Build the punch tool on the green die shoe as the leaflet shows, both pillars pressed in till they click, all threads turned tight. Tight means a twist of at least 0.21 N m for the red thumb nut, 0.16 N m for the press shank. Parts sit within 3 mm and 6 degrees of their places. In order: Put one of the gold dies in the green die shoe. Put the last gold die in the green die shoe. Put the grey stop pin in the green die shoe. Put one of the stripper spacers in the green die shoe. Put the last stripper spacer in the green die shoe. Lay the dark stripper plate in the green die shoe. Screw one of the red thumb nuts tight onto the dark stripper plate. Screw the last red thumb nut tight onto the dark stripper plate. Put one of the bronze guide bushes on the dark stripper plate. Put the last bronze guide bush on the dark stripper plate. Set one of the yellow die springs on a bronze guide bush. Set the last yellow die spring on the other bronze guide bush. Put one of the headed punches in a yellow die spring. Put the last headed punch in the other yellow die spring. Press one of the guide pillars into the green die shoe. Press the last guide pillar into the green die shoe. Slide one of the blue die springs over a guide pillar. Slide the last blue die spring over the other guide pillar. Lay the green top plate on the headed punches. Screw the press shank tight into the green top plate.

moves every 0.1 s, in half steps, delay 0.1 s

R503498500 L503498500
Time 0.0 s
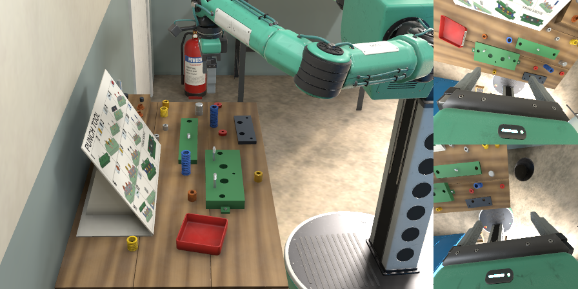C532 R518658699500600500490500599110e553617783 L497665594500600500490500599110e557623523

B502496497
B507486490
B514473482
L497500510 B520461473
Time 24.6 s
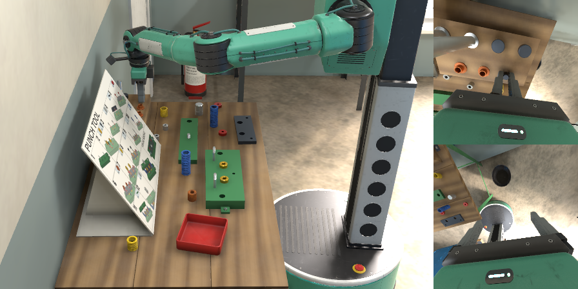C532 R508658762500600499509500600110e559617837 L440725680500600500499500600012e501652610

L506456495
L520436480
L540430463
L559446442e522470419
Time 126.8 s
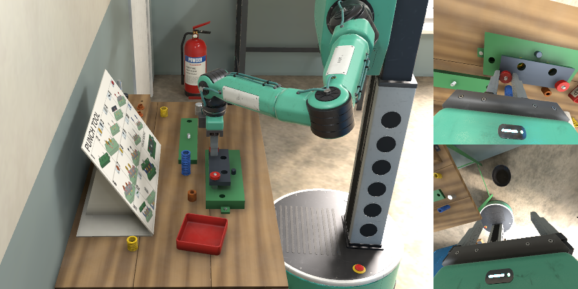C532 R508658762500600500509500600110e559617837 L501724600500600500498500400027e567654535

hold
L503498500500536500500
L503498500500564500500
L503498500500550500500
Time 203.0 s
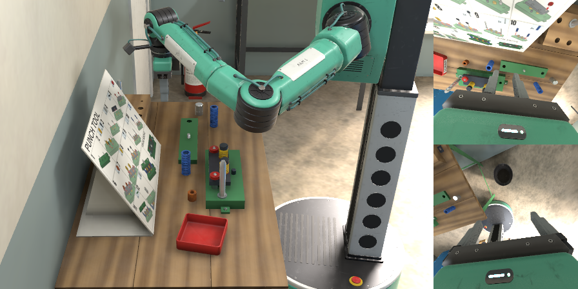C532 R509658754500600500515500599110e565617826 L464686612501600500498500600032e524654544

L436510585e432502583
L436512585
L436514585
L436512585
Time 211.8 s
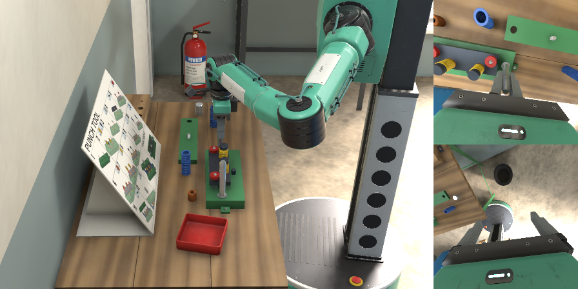C532 R510658754500600500515500599110e565617826 L506717610499600500499500600015e549657527

L503500500
L503494500
hold
L501492502
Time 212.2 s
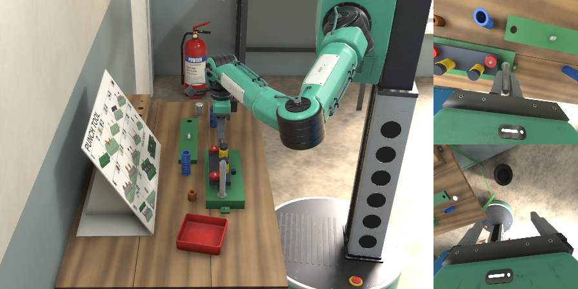C532 R509658754500600500515500599110e565617826 L506717610500600500499500600015e549657527

hold
hold
L501494502500500500511
hold
hold
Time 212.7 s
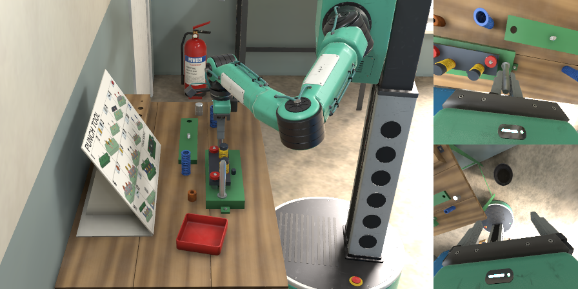C532 R509658754500600500515500599110e565617826 L506717610500600500499500600015e549657527

L503498500
L502496499
L502482499
L503462500
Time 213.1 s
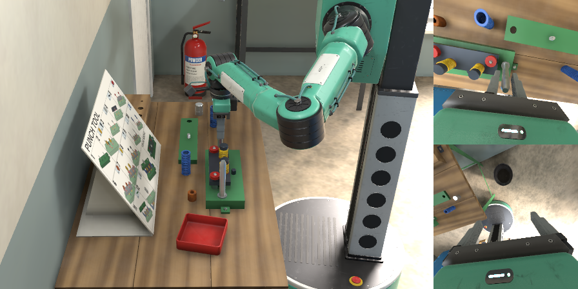C532 R509658754500600500515500599110e565617826 L505716610500600500499500600026e549657527

L503434500
L499416498
L486424491
L470450480500500500517
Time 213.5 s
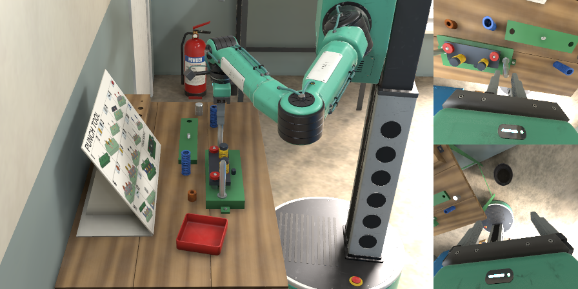C532 R510658754500600500515500599110e565617826 L505701609499600500499500600026e549653527

L451494467
L437532455
L432554451
L434560454e494508505
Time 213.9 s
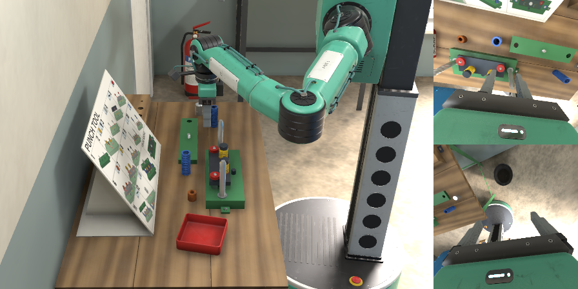C532 R509658754500600500515500599110e565617826 L493702602500600500499500600043e549653527

L443560463
L455552469
L473540480
L488528491
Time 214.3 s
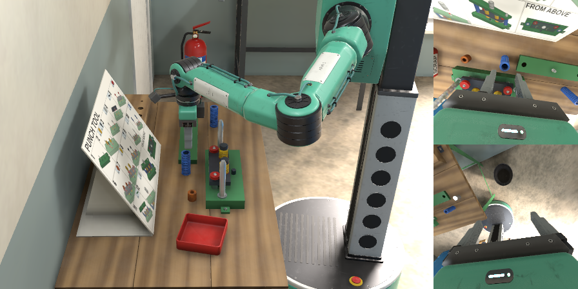C532 R509658754500600500515500599110e565617826 L482714594500600500499500600043e548655527

hold
hold
L501498502
hold
L503500500
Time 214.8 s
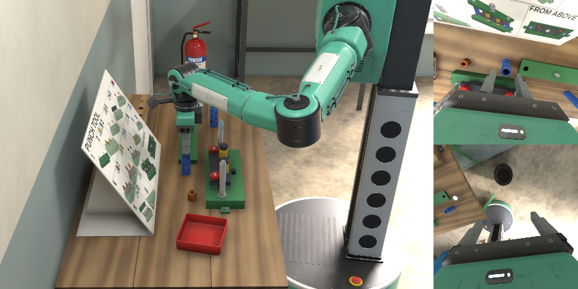C532 R510658754500600500515500599110e565617826 L481717593500600500499500600043e548656528

L503508500
L503520500
L501530502
L500536500
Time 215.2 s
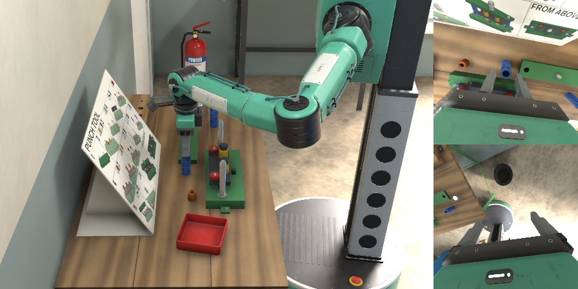C532 R510658754500600500515500599110e565617826 L481720593500600500499500600043e548656528

L500530500
L503518500
L504508502
hold
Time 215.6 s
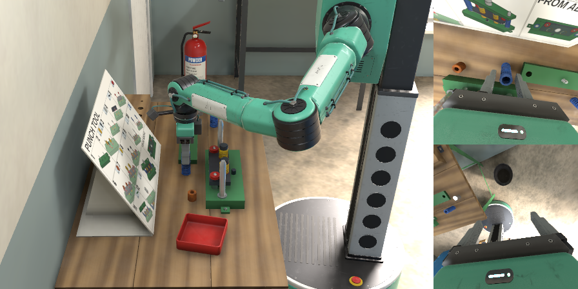C532 R509658754500600500515500599110e565617826 L481726593500600500499500600043e547658528

hold
L502498499500500500460
L502498499500500500460
L503496500500500500471
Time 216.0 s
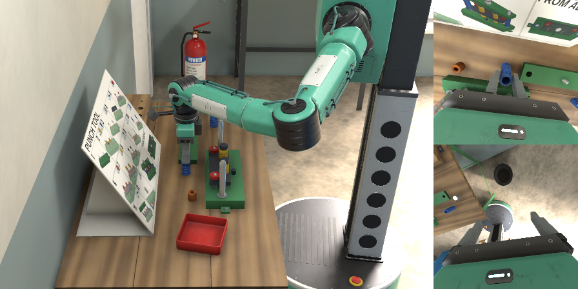C532 R510658754500600500515500599110e565617826 L481726593500600500499500600029e547659528

hold
hold
L500498500
hold
hold
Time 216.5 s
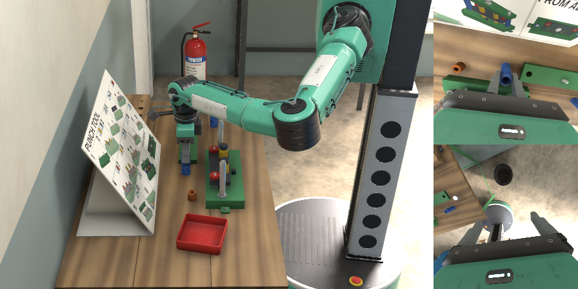C532 R510658754500600500515500599110e565617826 L481726593500600500499500600025e547659528

hold
L506482498
L508464491
L521442475
L533428458
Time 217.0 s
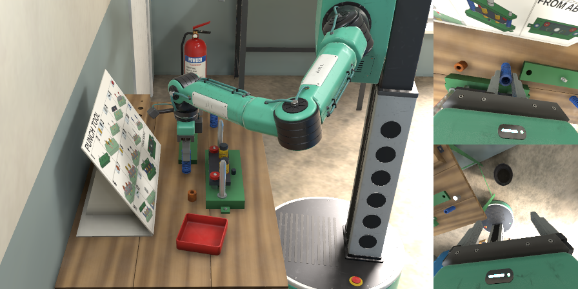C532 R509658754500600500515500599110e565617826 L481723592500600500499500600025e549657528

L540424446
L542426442
L544428442
L543428443
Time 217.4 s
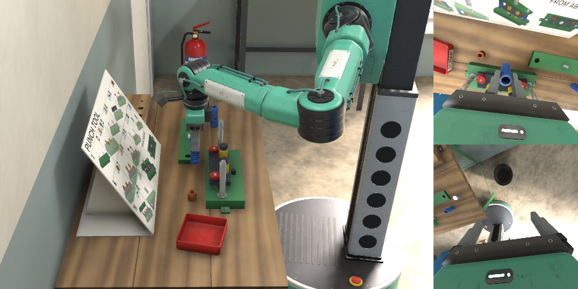C532 R510658754500600500515500599110e565617826 L489708582499600500499500600025e561648521

L542428442
L543428441
L545434439
L544444442
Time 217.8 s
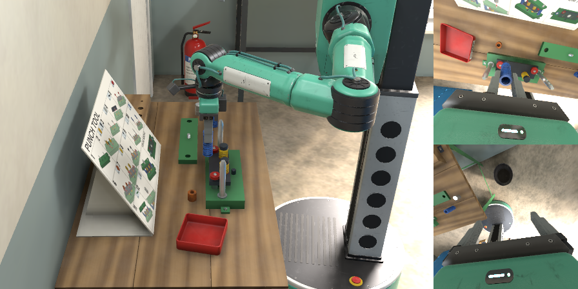C532 R509658754500600500515500599110e565617826 L498693569500600500499500600025e576639518

L539470449
L530494460e542486499
L519512476
L508516491
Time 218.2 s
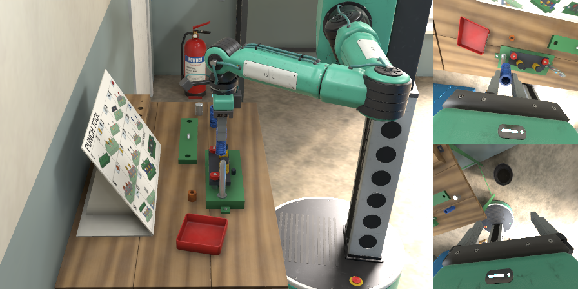C532 R510658754500600500515500599110e565617826 L505687558500600500499500600025e589632517

L504512499
hold
hold
hold
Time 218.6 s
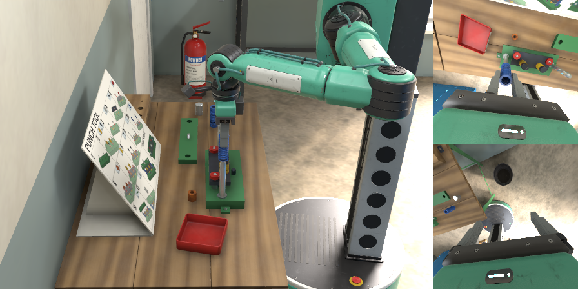C532 R509658754500600500515500599110e565617826 L506689557500600500499500600025e591632517

L501504502
L501510502497500500500
L501514502
L501520502
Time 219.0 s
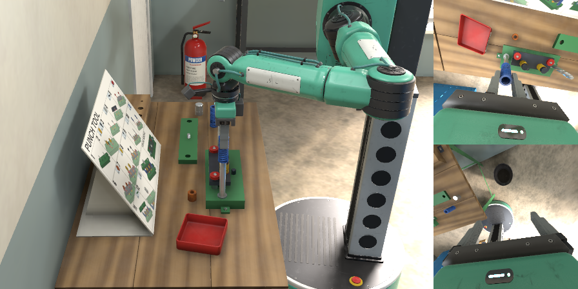C532 R510658754500600500515500599110e565617826 L506691557500600499499501600025e591632517

L503538500
L503556500
L503566500
L501568502
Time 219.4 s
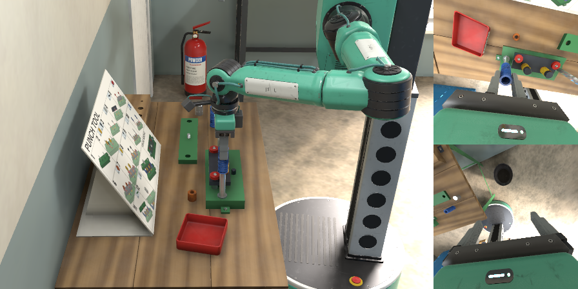C532 R510658754500600500515500599110e565617826 L506701557500600499499501600025e590632517

L501566502
L503564500
L503550500
L503532500
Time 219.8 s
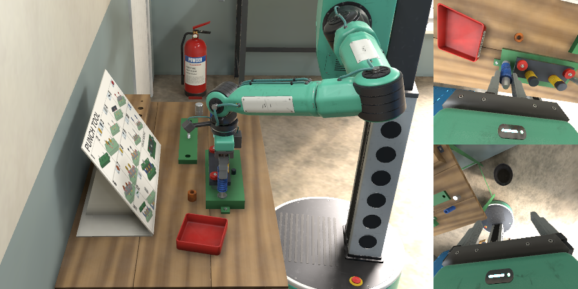C532 R510658754500600500515500599110e565617826 L506716557500600499499501600025e586633517

L503514500
hold
hold
L503498500500500500512
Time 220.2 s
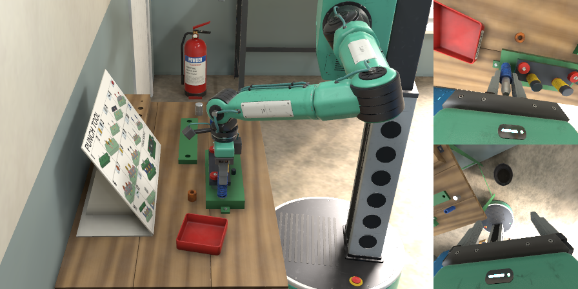C532 R510658754500600500515500599110e565617826 L506719557500600499499501600025e585633517

hold
L501498502
L501498502
L501488502
L501468502
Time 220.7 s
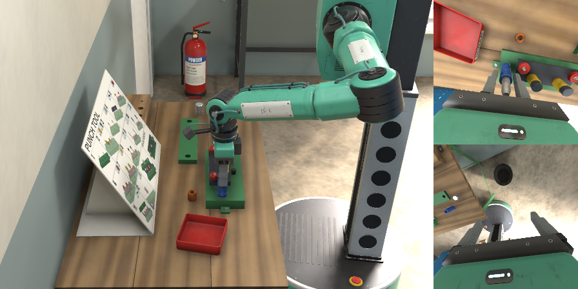C532 R509658754500600500515500599110e565617826 L506719557500600499499501600037e585633517

L500440503
L495414506
L484402519
L473406537
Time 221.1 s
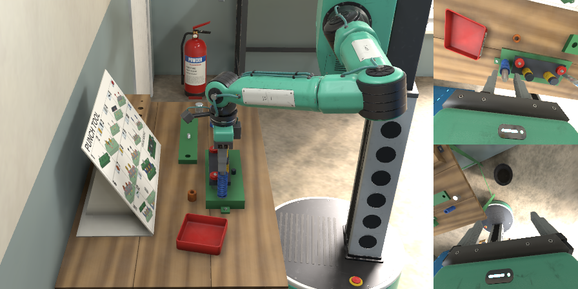C532 R510658754500600500515500599110e565617826 L505705558500600499499501600037e587632517

L466424562500500500506
L467446584
L475470601
L484488609
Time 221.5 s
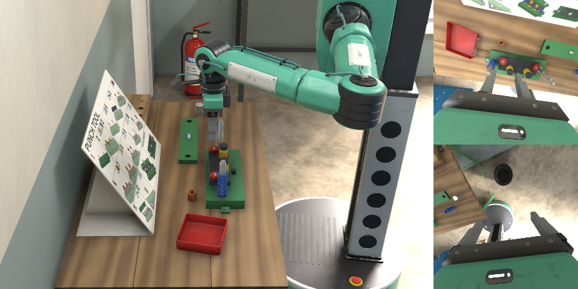C532 R509658754500600500515500599110e565617826 L498690572500600499499501600043e577638517

L491502609e406536525
L496514610e408532531
L499520610e407540539
L503528608e409544545
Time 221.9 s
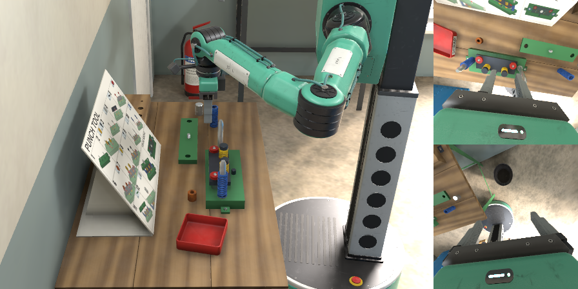C532 R510658754500600500515500599110e565617826 L496692595500600499499501600043e557646522

L504532606
L509534606
L510532604
L510534604
